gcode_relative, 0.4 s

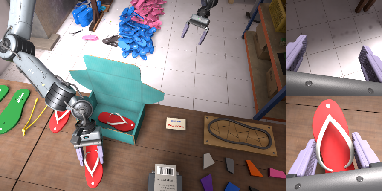R 677 -515 78, 51 -39 -77, -60 -80 0, 61. L 531 270 98, 12 -63 -77, -98 -19 0, 94. Base. Camera 958 -521 804, -40 39 -83, 70 71 0

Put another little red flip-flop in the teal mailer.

T1 G91 G1 X-29.0 Y63.2 Z54.0 A0.2 B0.0 C30.1 S57.8
